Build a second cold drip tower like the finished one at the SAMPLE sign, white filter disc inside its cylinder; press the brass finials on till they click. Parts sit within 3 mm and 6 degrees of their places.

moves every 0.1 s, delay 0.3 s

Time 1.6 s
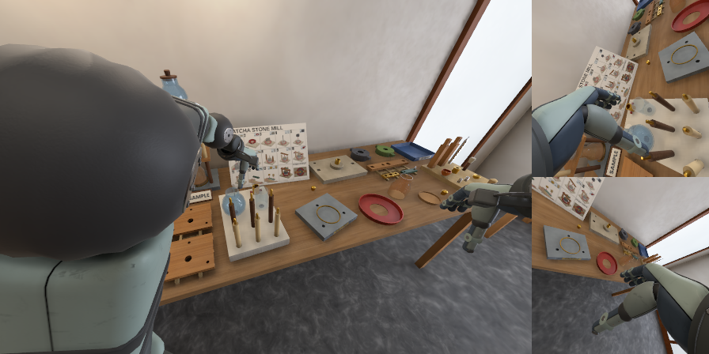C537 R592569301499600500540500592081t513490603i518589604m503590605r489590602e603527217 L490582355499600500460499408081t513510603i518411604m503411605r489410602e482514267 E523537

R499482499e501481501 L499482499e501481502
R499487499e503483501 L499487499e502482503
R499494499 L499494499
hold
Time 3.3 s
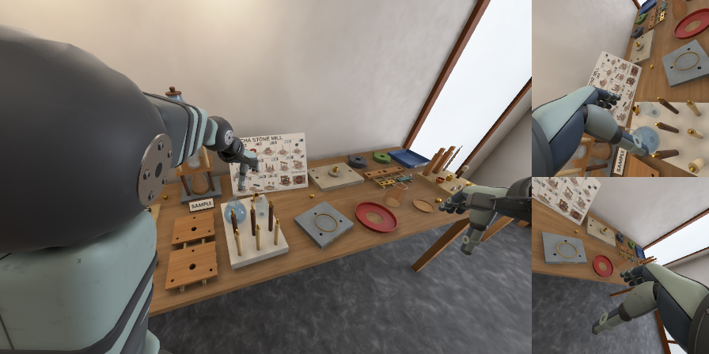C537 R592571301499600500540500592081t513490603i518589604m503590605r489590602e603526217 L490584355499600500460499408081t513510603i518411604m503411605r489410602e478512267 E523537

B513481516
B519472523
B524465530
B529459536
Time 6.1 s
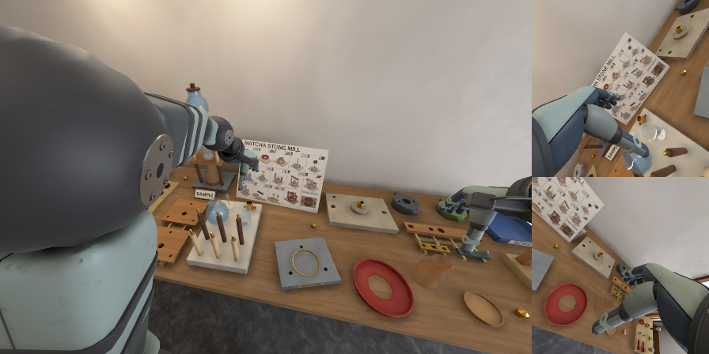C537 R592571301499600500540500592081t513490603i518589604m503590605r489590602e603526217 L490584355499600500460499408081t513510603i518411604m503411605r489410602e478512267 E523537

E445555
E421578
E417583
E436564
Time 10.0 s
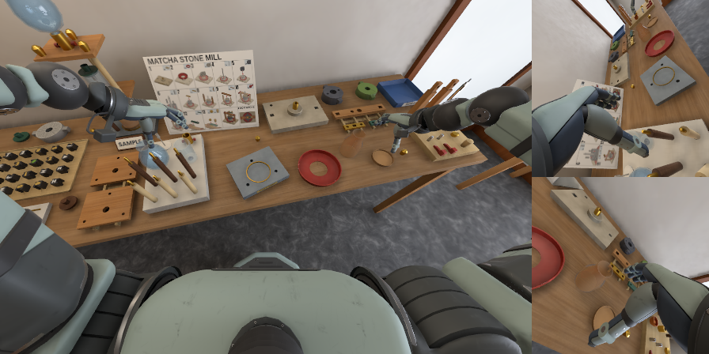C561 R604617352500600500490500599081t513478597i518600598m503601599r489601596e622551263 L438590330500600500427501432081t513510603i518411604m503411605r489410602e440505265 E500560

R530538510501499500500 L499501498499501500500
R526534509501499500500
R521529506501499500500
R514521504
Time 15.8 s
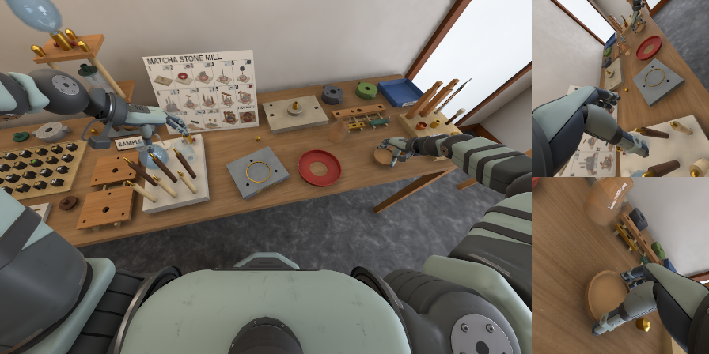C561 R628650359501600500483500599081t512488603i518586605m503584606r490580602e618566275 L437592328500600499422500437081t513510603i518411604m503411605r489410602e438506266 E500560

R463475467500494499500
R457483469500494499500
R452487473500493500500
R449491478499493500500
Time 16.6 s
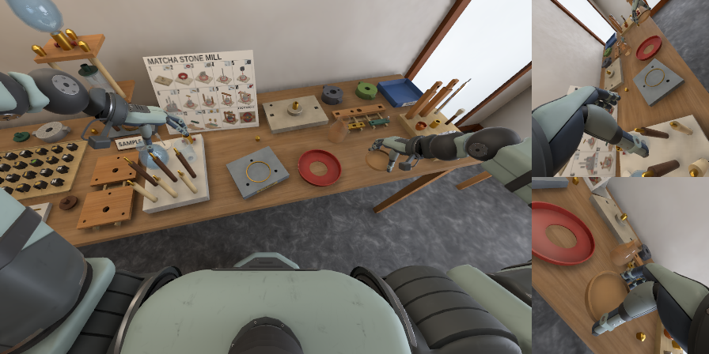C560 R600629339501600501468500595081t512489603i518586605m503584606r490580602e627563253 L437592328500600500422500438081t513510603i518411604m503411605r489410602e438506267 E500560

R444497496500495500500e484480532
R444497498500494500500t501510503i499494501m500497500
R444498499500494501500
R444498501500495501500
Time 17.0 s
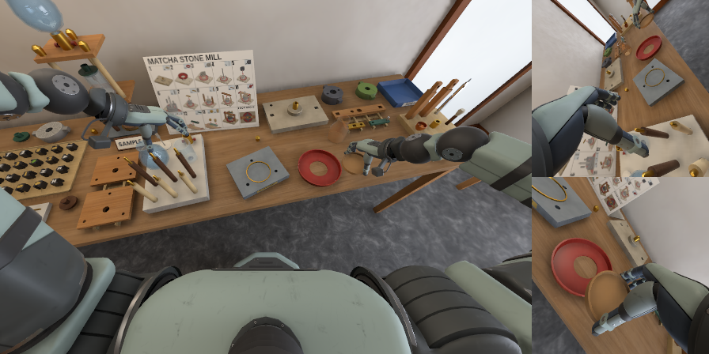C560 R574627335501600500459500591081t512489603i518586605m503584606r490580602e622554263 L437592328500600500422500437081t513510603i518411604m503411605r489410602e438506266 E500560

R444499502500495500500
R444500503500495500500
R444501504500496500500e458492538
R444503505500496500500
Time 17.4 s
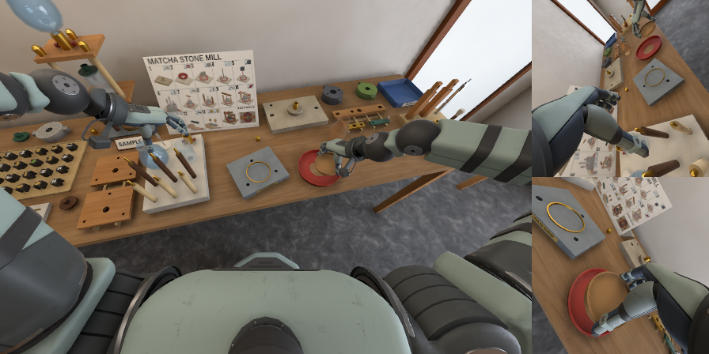C561 R550626335501600500452500588081t513488603i517585606m503583605r490580602e609545279 L437593328500600499422500437081t513510603i518411604m503411605r489410602e438506266 E500560

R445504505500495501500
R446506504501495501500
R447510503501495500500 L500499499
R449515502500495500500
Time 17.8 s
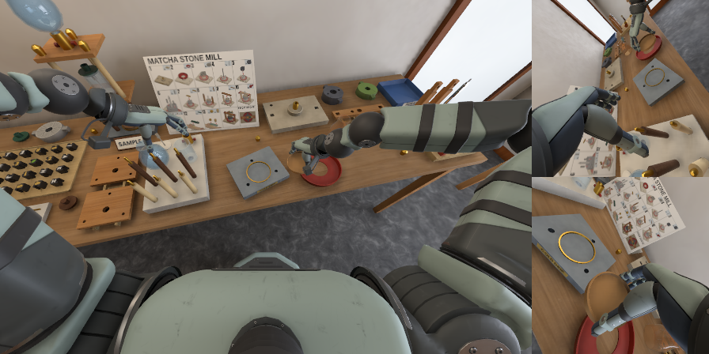C561 R529627337502600500447501585081t513488603i517585606m503583605r490580602e595542291 L437592328500600500422500437081t513510603i518411604m503411605r489410602e439506266 E500560

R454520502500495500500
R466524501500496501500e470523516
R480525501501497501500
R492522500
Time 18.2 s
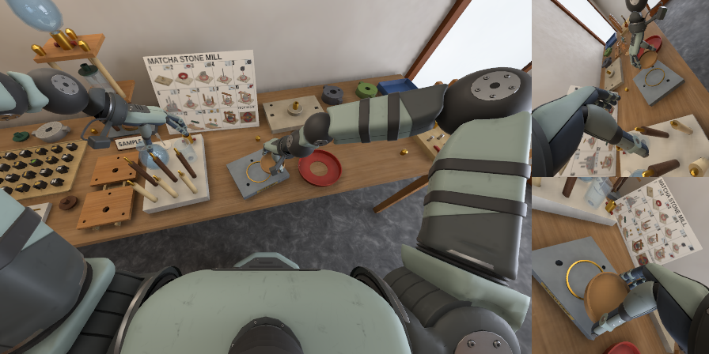C561 R506632339501600500441501581081t513488603i517585606m503583605r490580602e575543302 L437592328500600500422500437081t513510603i518411604m503411605r489410602e439506266 E500560

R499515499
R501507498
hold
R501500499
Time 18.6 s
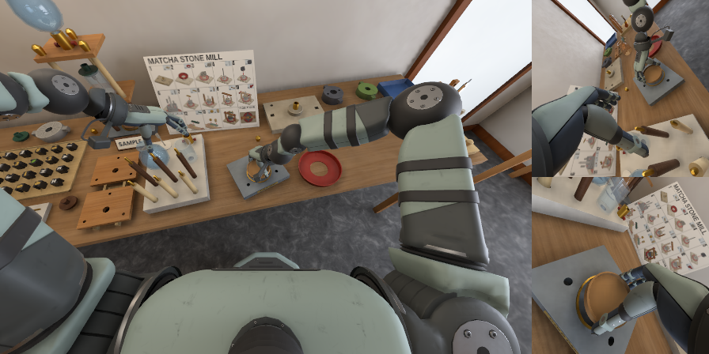C561 R495643340501600501437500578081t513488603i517585606m503583605r490580602e565553307 L437593328500600499422500437081t513510603i518411604m503411605r489410602e439506266 E500560

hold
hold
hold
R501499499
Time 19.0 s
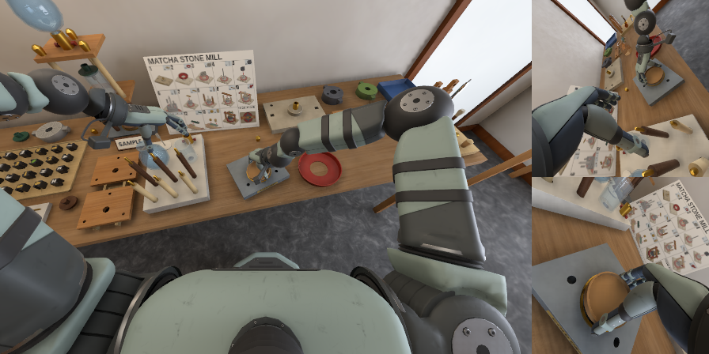C561 R496644340501600501437500578081t513488603i517585606m503583605r490580602e565553307 L437593328500600500422500437081t513510603i518411604m503411605r489410602e439506266 E500560

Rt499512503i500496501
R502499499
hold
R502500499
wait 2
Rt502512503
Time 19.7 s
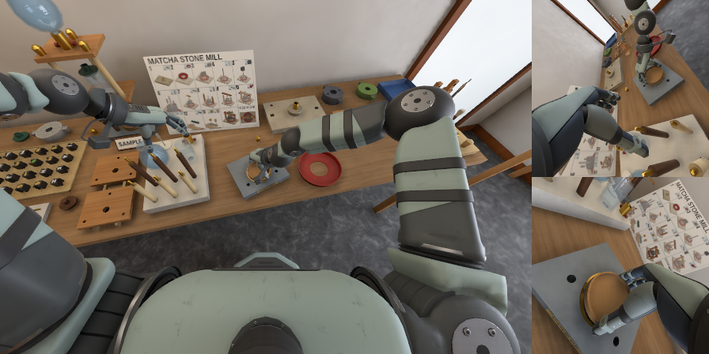C561 R496644340501600501437500578081t511488603i518585606m503583605r490580602e565553307 L437593328500600500422500437081t513510603i518411604m503411605r489410602e439506266 E500560

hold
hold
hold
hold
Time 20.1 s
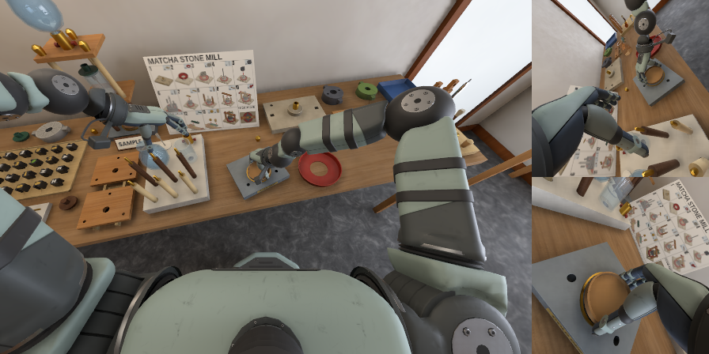C561 R496644340501600501437500578081t512488603i518585606m503583605r490580602e565553307 L437593328500600500422500437081t513510603i518411604m503411605r489410602e439506266 E500560

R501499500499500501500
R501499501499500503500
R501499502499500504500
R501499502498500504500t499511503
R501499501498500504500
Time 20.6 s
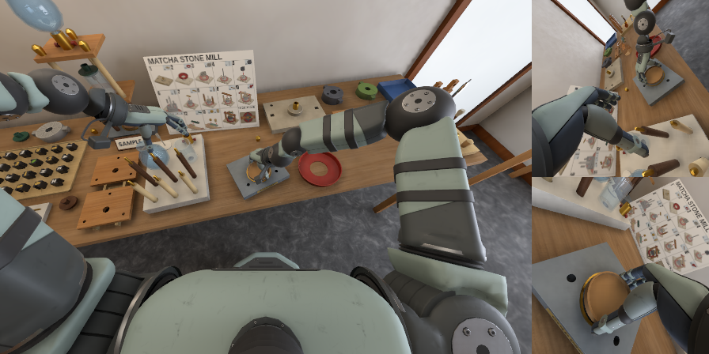C561 R496644340499600500437499578081t513488603i518585606m503583605r490580602e567554307 L437593328500600500422500437081t513510603i518411604m503411605r489410602e439506266 E500560

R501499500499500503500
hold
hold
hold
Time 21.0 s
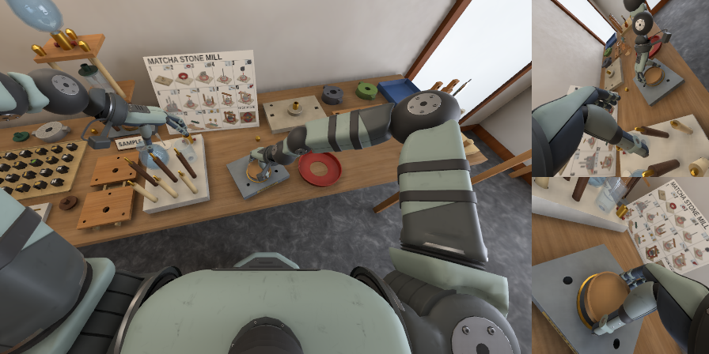C561 R496644341494600498437498578081t512488603i518585606m503583605r490580602e569555307 L437593328500600499422500437081t513510603i518411604m503411605r489410602e439506266 E500560

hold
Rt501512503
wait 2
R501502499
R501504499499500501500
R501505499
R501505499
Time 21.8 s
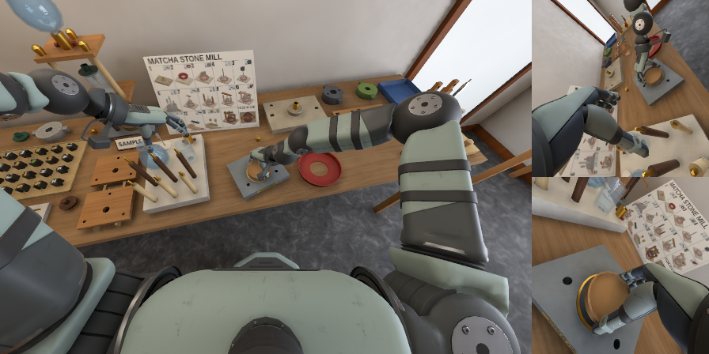C561 R496644341494600498437498578081t512488603i518585605m503584605r490580602e570555307 L437593328500600500422500437081t513510603i518411604m503411605r489410602e439506266 E500560

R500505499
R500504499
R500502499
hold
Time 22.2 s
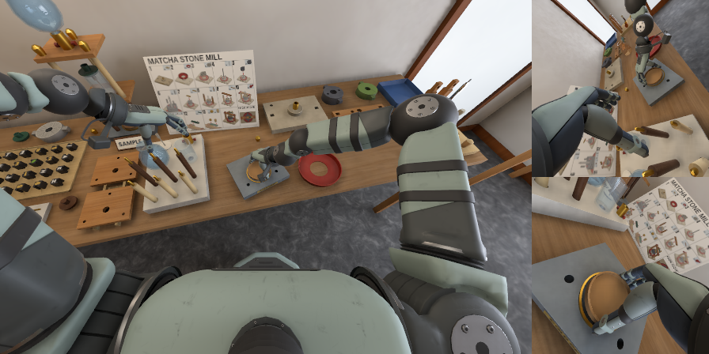C561 R496647341493600496437498578081t512489603i518585605m503584605r490580602e570557307 L437593328500600500422500437081t513510603i518411604m503411605r489410602e439506266 E500560

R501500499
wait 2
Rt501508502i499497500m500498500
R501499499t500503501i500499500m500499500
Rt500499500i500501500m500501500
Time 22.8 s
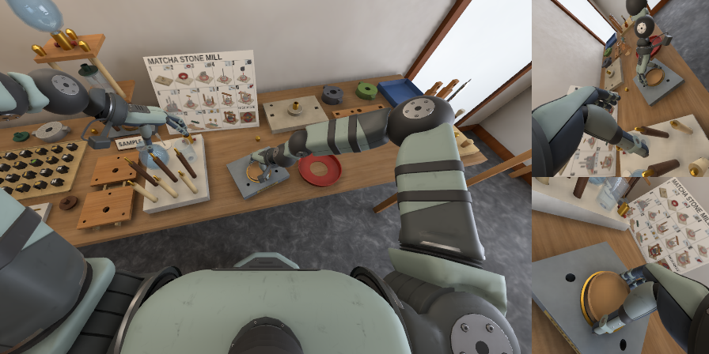C561 R496648341493600497437498578081t512489603i518585605m503584605r490580602e570558307 L437593328500600500422500437081t513510603i518411604m503411605r489410602e439506266 E500560

Rr500501500
Ri500502499m500502500r500502500
Rt500500499
Rt500498498i500504498m500504500r500504500
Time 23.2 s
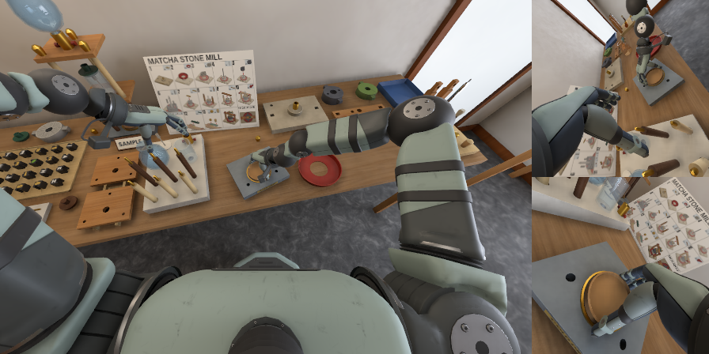C561 R496648341493600497437498578081t512486602i517586605m503584605r490580602e570557307 L437593328500600499422500437081t513510603i518411604m503411605r489410602e439506266 E500560

Rt498494496i500510495m500509498r500507500
R500499499t500493495i500513493m500511496r500511499
Rt501496498i500509495r500512496
Rt502500500m500504498r500509496
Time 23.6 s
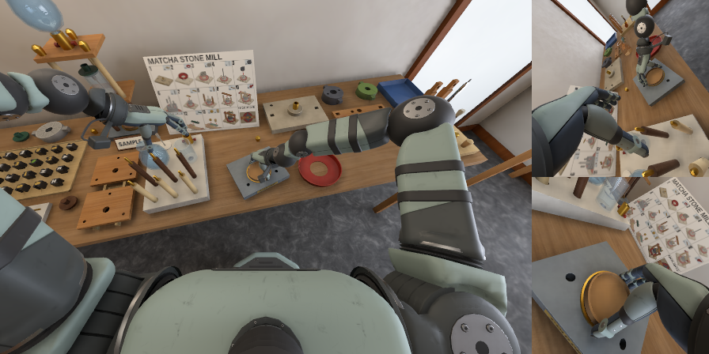C561 R496648341493600497437498578081t512484600i517587605m503589605r490584602e570557307 L437593328500600499422500437081t513510603i518411604m503411605r489410602e439506266 E500560

Rt501503502
R500498499
R501492499r500501500
R502484499
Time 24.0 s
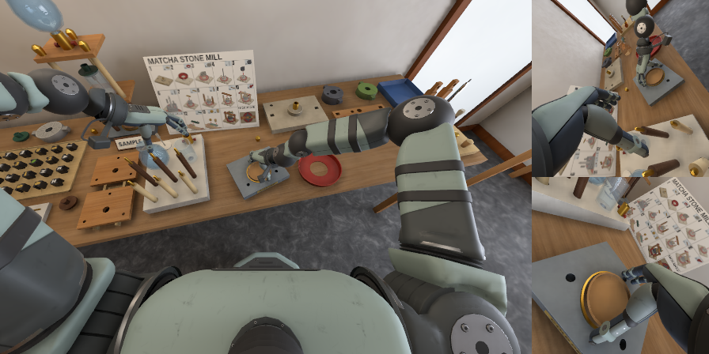C561 R496648341493600497437498578081t513481599i517593602m503597602r490596598e570557307 L437593328500600500422500437081t513510603i518411604m503411605r489410602e439506266 E500560

R506477501
R512474502500501499500e512485493
R526474506500502499500
R538476511500502499500
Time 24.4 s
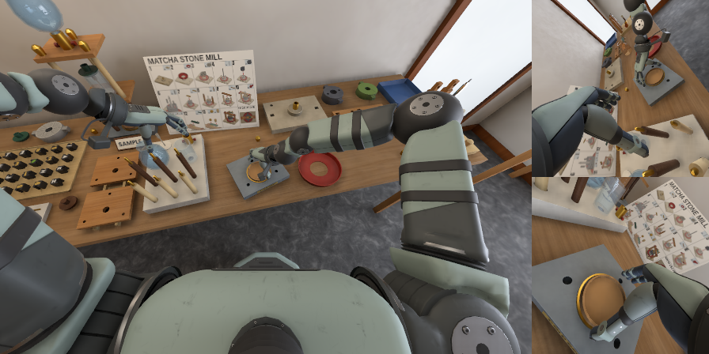C561 R497642341493600497437498578081t513483600i517593602m503597602r490597598e571553306 L437593328500600499422500437081t513510603i518411604m503411605r489410602e439506266 E500560

R546481513501502499500
R549485514501503499500
R551489515500503499500
R551491515500503499500e531502483
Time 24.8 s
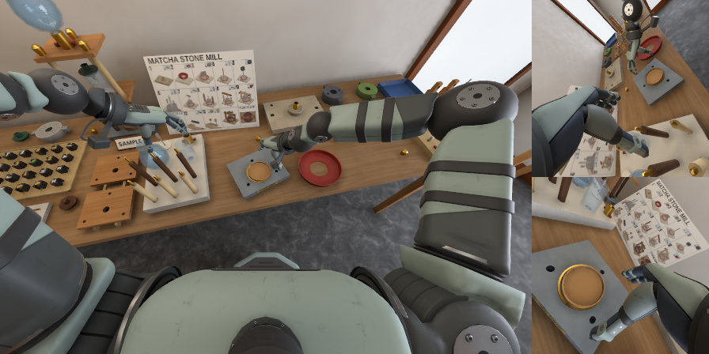C561 R511632345494600498440498580081t513483600i517593602m503597602r490597598e583547300 L437592328500600500422500438081t513510603i518411604m503411605r489410602e439506266 E500560

R550493515501502499500
R551494515501502498500
R551495515500503498500
R551496515500503499500
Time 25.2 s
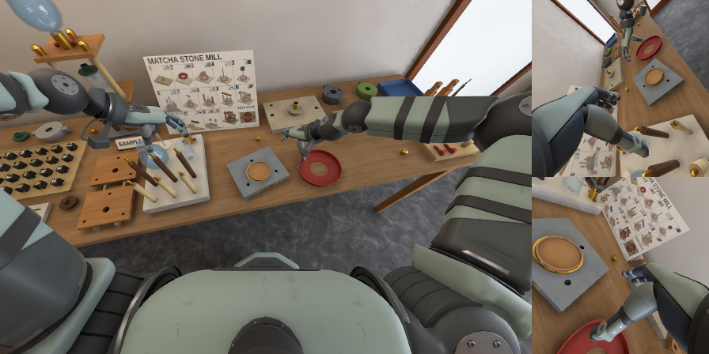C561 R533628352495600498443499582081t513483600i517593602m503597602r490597598e596547292 L437592328500600500422500437081t513510603i518411604m503411605r489410602e439506266 E500560

R551496514501503499500
R551496514501503498500
R551495515500503498500e511506492
R550495515500503499500
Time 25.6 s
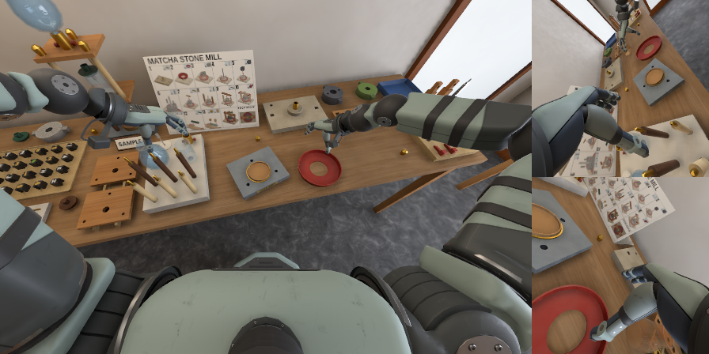C561 R552627358497600499446499584081t513483600i517593602m503597602r490597598e603547287 L437592328500600500422500437081t513510603i518411604m503411605r489410602e438506266 E500560

R549495513501502499500
R546495512501502499500
R539494511500502499500
R531495509
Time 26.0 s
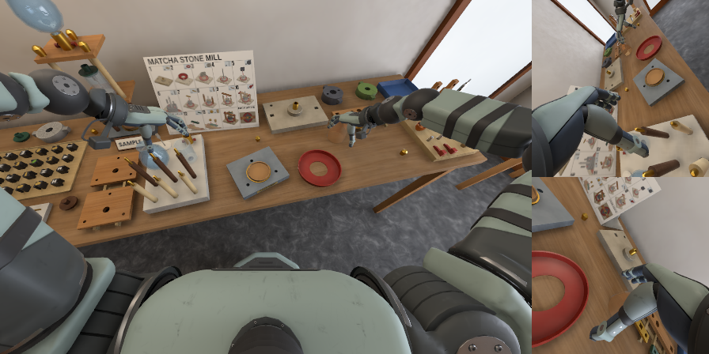C561 R577625365499600499449500586081t513483600i517593602m503597602r490597598e609550283 L437593328500600499422500437081t513510603i518411604m503411605r489410602e438506266 E500560

R522497506
R514498503501501499500
R506499501
R502499499
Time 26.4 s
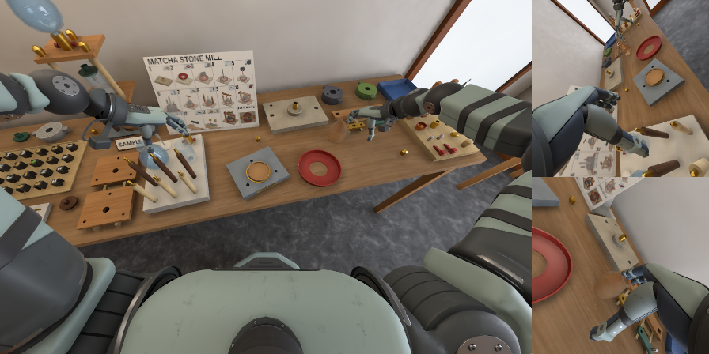C561 R591624370500600499451500587081t513483600i517593602m503597602r490597598e609551283 L437593328500600499422500437081t513510603i518411604m503411605r489410602e438506266 E500560

R500499498500500500500
R499499499
hold
R499499499i501504498
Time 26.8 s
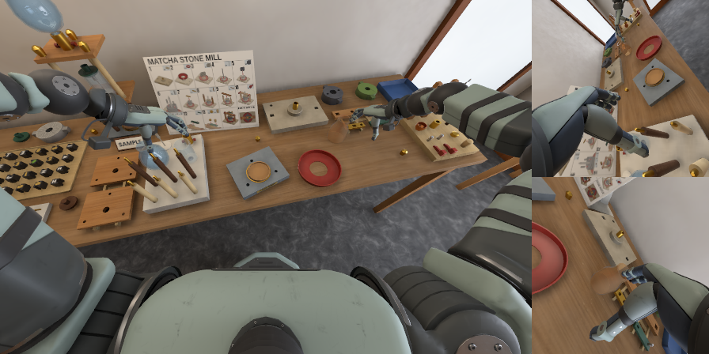C561 R593624370500600500452500587081t513483600i517593602m503597602r490597598e609551283 L437593328500600500422500437081t513510603i518411604m503411605r489410602e438506266 E500560

Ri501502498r500499500
Rt500502502i502500500m501498501r500481503
Rt500505503i502497502m502495503r500450491
Rt500506503i502497501m502494503r501442470
Rt500505502i501498501m501495503r502457457
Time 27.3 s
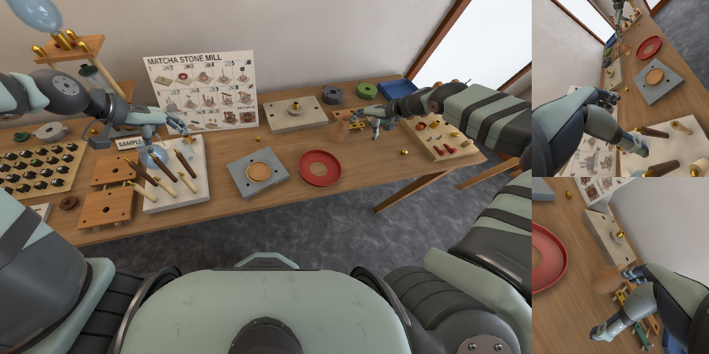C561 R593624370500600500452500588081t513483600i518593603m503597602r490593599e609551283 L437593328500600500422500437081t513510603i518411604m503411605r489410602e438506266 E500560

Rr502483465
hold
Rm500499500
R499498500t500505502i500498501m500498500r500500498
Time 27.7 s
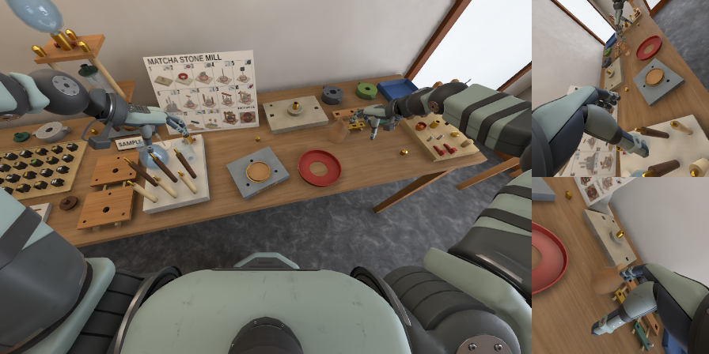C561 R593624370500600500452500588081t513488603i520590604m505591605r491535566e609551283 L437593328500600500422500437081t513510603i518411604m503411605r489410602e438506266 E500560

R497495504500502500500i500495501m500495499
R494492508500505500500m500495500
R492491513500510500500t500504500i500495500m500495500
R490492516500513500500t500503500i500498500m500499500
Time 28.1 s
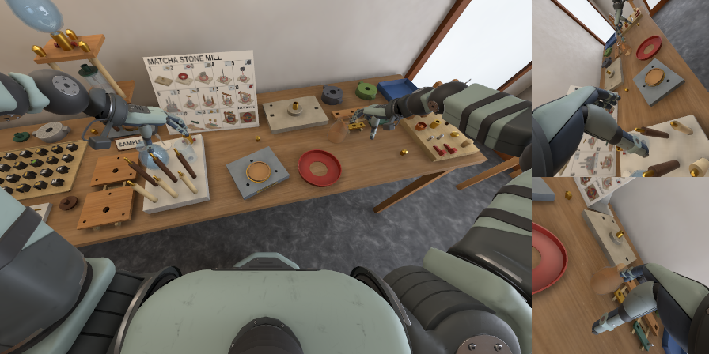C561 R593623371500600500453500588081t513492604i520587605m505588605r491534556e608551284 L437593328500600500422500437081t513510603i518411604m503411605r489410602e438506266 E500560

R490494517500516500500t500514502i500493501m500493500r500500499
R491496517500517500500t500501500i500498500m500499500r501500500
R490498518500517500500t500506501i500497501m500497501r501500500
R490501518500517500500t501520499i500490501m500490500r500500498
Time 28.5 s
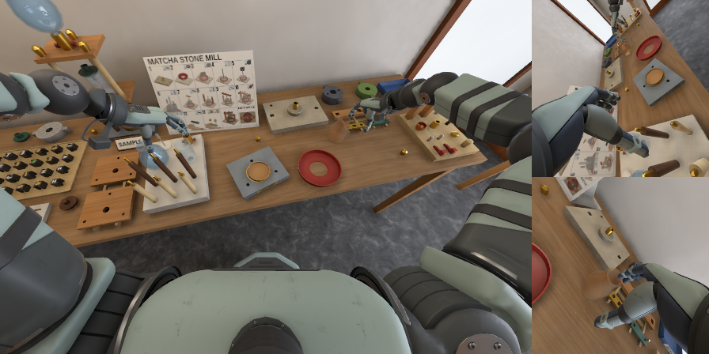C561 R589620378500600499469500595072t513498605i520582605m505583605r491534555e603549288 L437593328500600500422500437081t513510603i518411604m503411605r489410602e438506266 E500560

R491503518500515500500t499500500i500499500m500498500r499500500
R492506516500512499500t500510500i500494500m500493499r499500499
R493507512501508499500t500486499i500507499m500505500r500500501
R495505509501505500500
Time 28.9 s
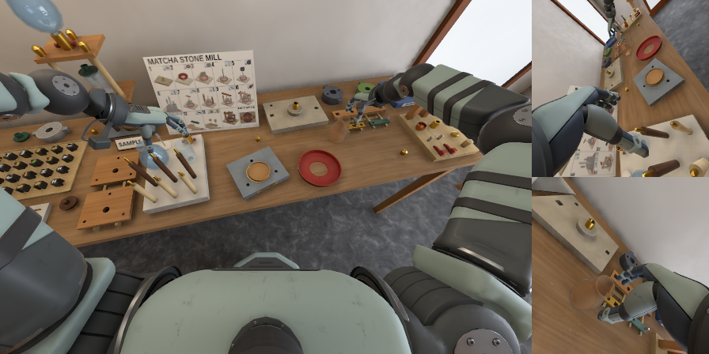C561 R586620385499600499491501600053t513510606i520575607m505576606r492534554e597550293 L437593328500600500422500437081t513510603i518411604m503411605r489410602e438506266 E500560

R498503504
Rt500495499r500500501
hold
hold
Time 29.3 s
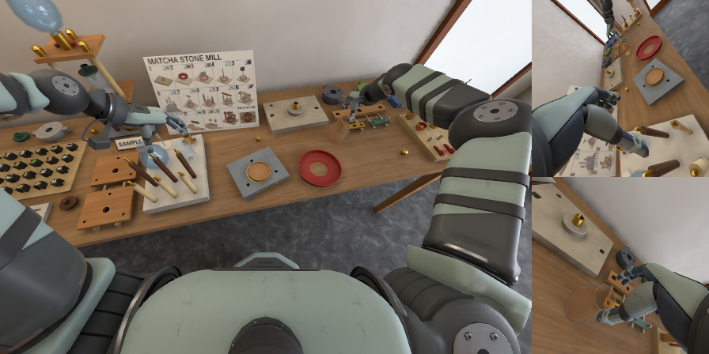C561 R584623390500600500502500600068t513500605i520580606m505580606r492534555e590553299 L437593328500600500422500437081t513510603i518411604m503411605r489410602e439506266 E500560

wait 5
R499499498
hold
hold
hold
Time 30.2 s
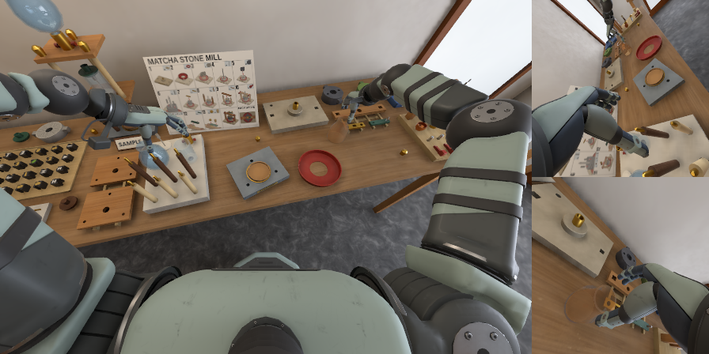C561 R584623390500600500502500600070t513498605i520581606m505580605r492534556e590553299 L437593328500600500422500437081t513510603i518411604m503411605r489410602e438506266 E500560

R501504499
R501509499500501500500
R501512499
R500512499
R500513499
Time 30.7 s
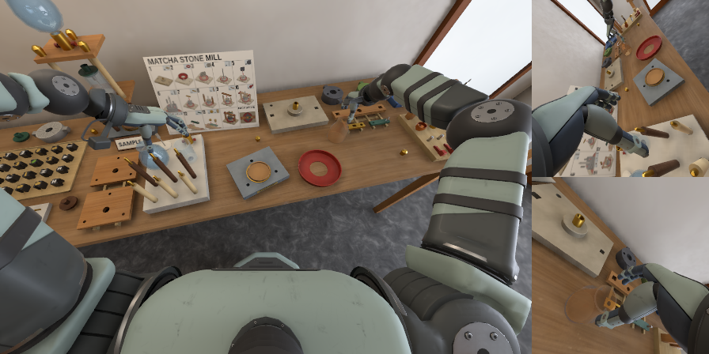C561 R584624390500600500502500600070t513498605i520581606m505580605r492534556e590554299 L437593328500600500422500437081t513510603i518411604m503411605r489410602e439506266 E500560

R500512499
R500510499
R500507498
R500503498
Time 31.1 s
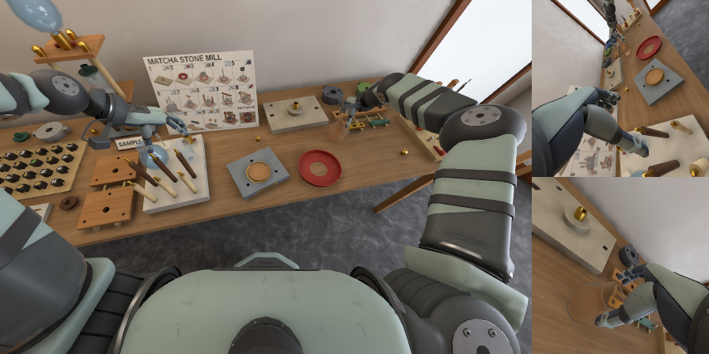C561 R584629390500600500503500600070t513498605i520581606m505580605r492534556e590556300 L437593328500600500422500437081t513510603i518411604m503411605r489410602e438506266 E500560

hold
hold
hold
Rt500503500i500498500m500497500
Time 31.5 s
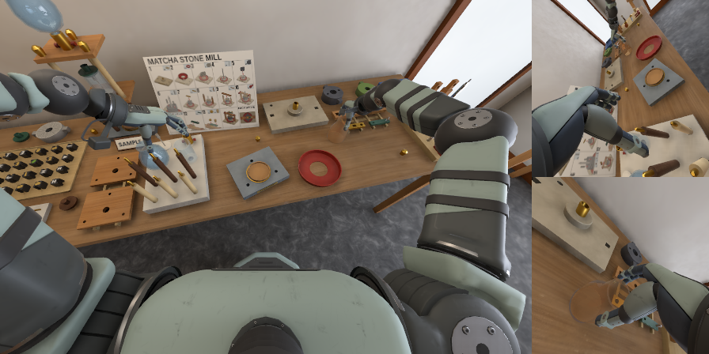C561 R584633390500600500503500600070t513498605i520581606m505580605r492534556e590558300 L437593328500600499422500437081t513510603i518411604m503411605r489410602e438506266 E500560

Rt500505500i500496500m500495500
hold
Rt500504500i500496500m500495500
Rt500504500i500496500m500495500
Rt500504500m500495500
Rt500504500i500496500m500495500
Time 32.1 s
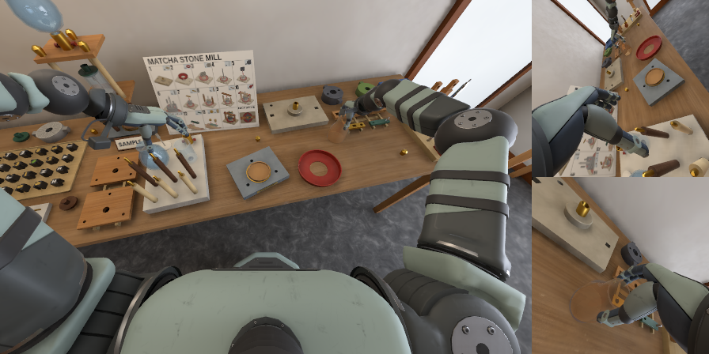C561 R584633390500600500503500600061t513502605i520577606m505576605r492534556e590558300 L437593328500600500422500437081t513510603i518411604m503411605r489410602e438506266 E500560

Rt500504500i500496500m500495500
Rt500504500i500496500m500495500
Rt500504500i500496500m500495500
Rt499500500i500496500m500495500
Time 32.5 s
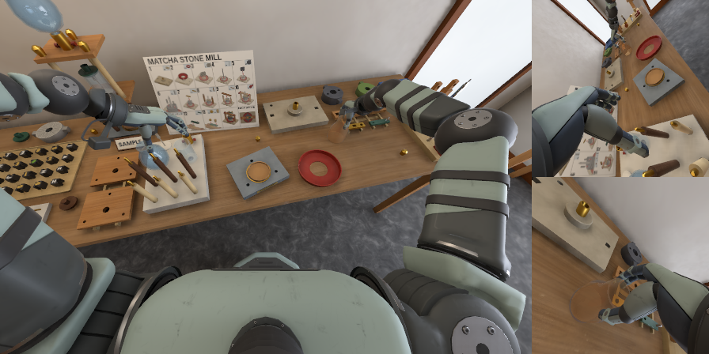C561 R584633390500600500503500600052t513507605i520573606m505570606r492534556e590558300 L437593328500600500422500437081t513510603i518411604m503411605r489410602e438506266 E500560

Rt500499500i500496500m501500500
Ri500495500
Ri500495500
Rt500505500i500498500m500496499
Rt501514499i500495499m499492498r500500498
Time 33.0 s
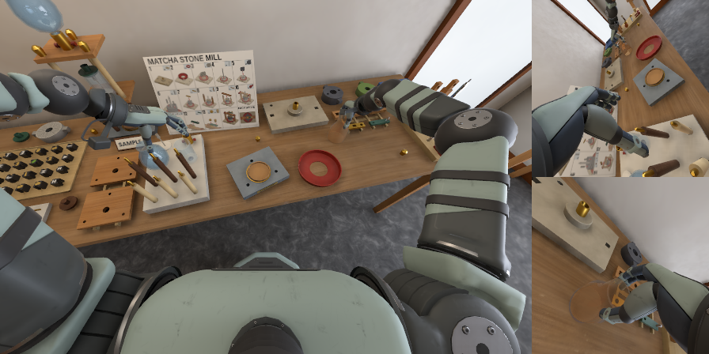C561 R584633390500600500503500600047t513507605i520567606m505567606r492534556e590558300 L437593328500600499422500437081t513510603i518411604m503411605r489410602e438506266 E500560

Rt501522497i499492498m499489497
Rt501523496i499490498r500500497
Rt501523496i499488498m500488497
Rr500500498
Rr500500498
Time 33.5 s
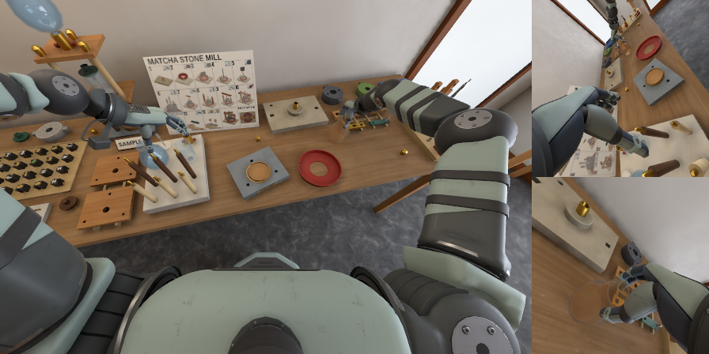C561 R584633390500600500503500600043t513509605i520565605m505565605r492534554e590558300 L437593328500600500422500437081t513510603i518411604m503411605r489410602e438506266 E500560

Rr500500498
hold
R499495499r500500498
R499488499
R497477497500498500500e501492497
R492467494500495500500r500501498
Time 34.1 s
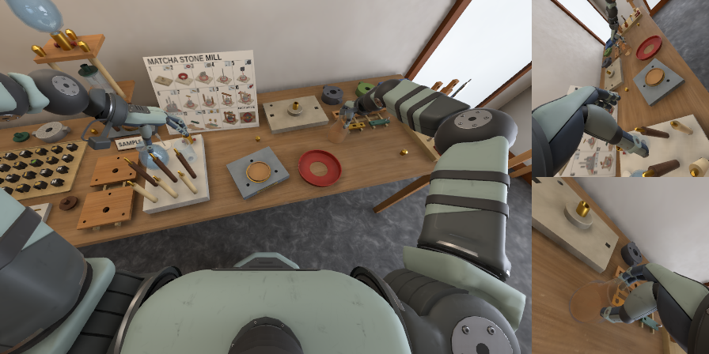C561 R584633390500600500503500600042t513510605i520565605m505564605r492534551e590558300 L437593328500600499422500437081t513510603i518411604m503411605r489410602e438506266 E500560

R483461490500492500500
R473460485500490500500
R465466481500490500500
R460472479500490500500r500501499
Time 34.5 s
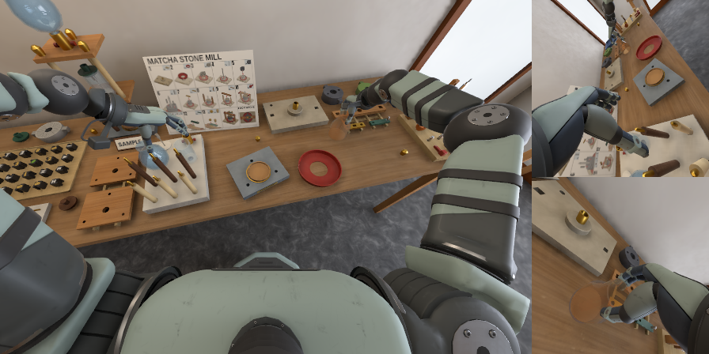C561 R581623389500600500498500600042t513510605i520565605m505564605r492534548e591551297 L437592328500600499422500437081t513510603i518411604m503411605r489410602e438506266 E500560

R457478478500490500500
R456483477500490500500
R455487475500491500500e495490497
R454489475500491500500e493492499
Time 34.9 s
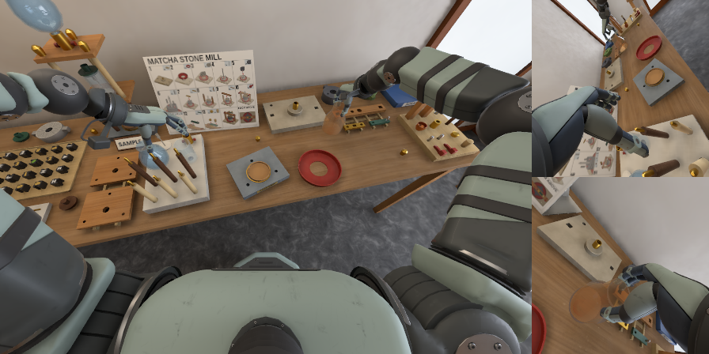C561 R569611383500600500485500599042t513510605i520565605m505564605r492535548e592543294 L437592328500600500422500437081t513510603i518411604m503411605r489410602e439506266 E500560

R454492475500492500500e491492501
R453495474500492500500
R454497473500492500500
R455499473500491500500
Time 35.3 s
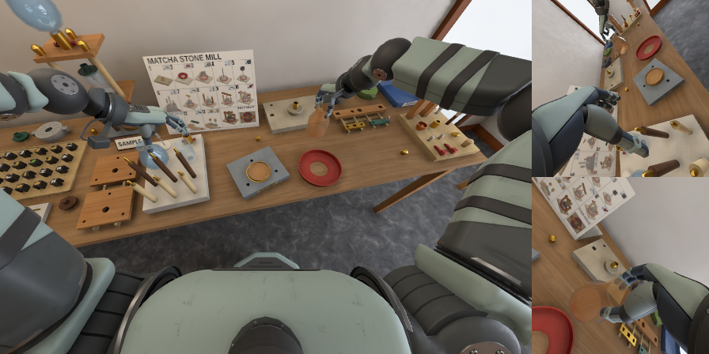C561 R549605373500600500471500596042t513510605i520565605m505564605r492536547e590537291 L437592328500600499422500437081t513510603i518411604m503411605r489410602e439506266 E500560

R456501473500491500500
R455503472499492500500
R456505471499492500500
R457508471500492501500e480501508
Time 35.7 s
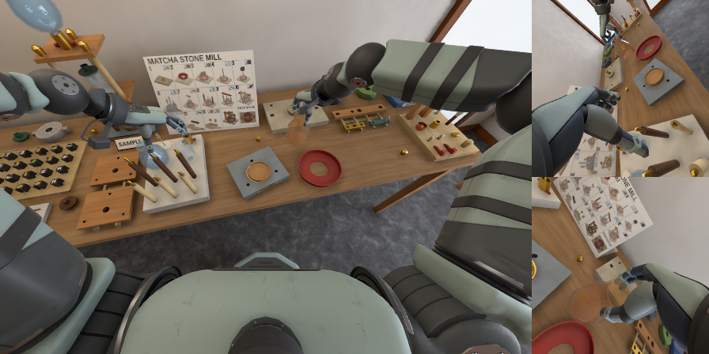C561 R530604362500600500459500591042t513510605i520565605m505564605r492536547e586534292 L437593328500600499422500437081t513510603i518411604m503411605r489410602e439506266 E500560

R459511471500492501500e480504510
R463515473500492500500e479505510
R470518477500492500500e481507510
R479522483500493500500e486511510
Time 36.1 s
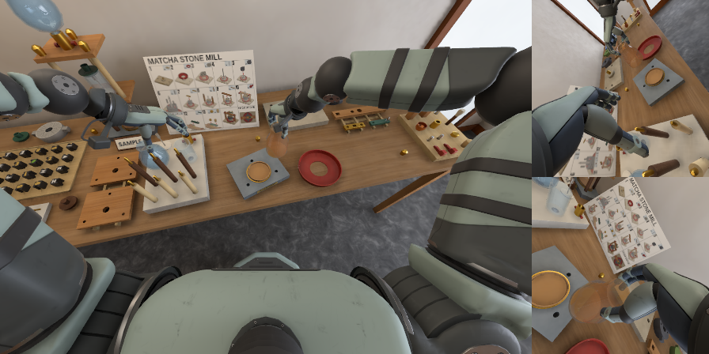C561 R510606350500600500448500586042t513510605i520565605m505564605r492536547e577532294 L437593328500600499422500437081t513510603i518411604m503411605r489410602e439506266 E500560

R489519490500495501500
R497516495
R500509498
hold
